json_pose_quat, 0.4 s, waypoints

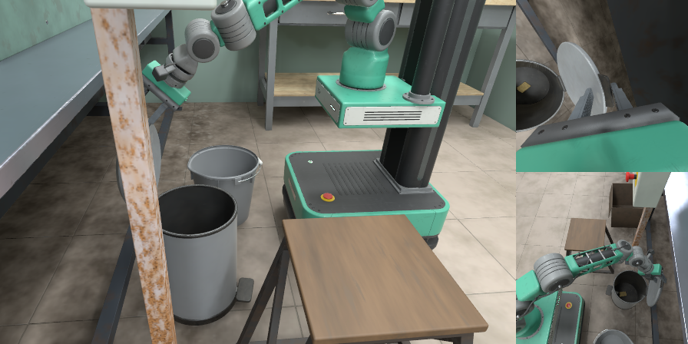R 730 262 601, 65 -14 -75, 73 -16 66, 41. Camera 531 1130 945, -11 -86 -50, -99 11 3
{"arm": {"position": [0.730, 0.262, 0.601], "rotation": [0.276, 0.728, 0.587, 0.223], "gripper": 0.041}}

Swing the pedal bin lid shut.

{"arm": {"position": [0.664, 0.276, 0.591], "rotation": [0.311, 0.713, 0.576, 0.251], "gripper": 0.040}}
